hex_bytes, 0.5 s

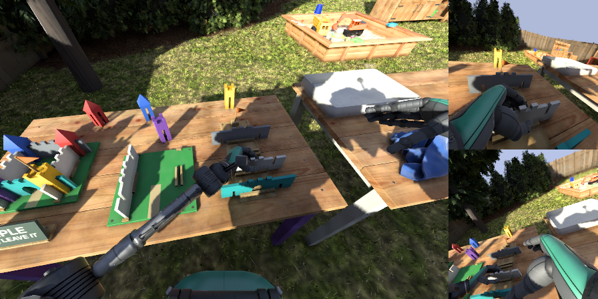R 336 250 270, -81 57 14, 18 1 98, 96, tips 15 -12 123, 21 106 124, 4 106 125, -13 107 122, -28 104 102. L 105 487 348, 76 64 14, 9 11 -99, 25, tips 16 -27 124, 21 -67 125, 4 -67 125, -12 -68 122, -28 -70 110. Base. Head 0 41. Camera 549, 0 77 64, 100 0 0

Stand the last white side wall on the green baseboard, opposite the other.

800800800800800800000800800800800800800800800800800800800800800800800800800800800800FFF8326827938028DE7BE80F8E37AD800800800800800800800800800800800
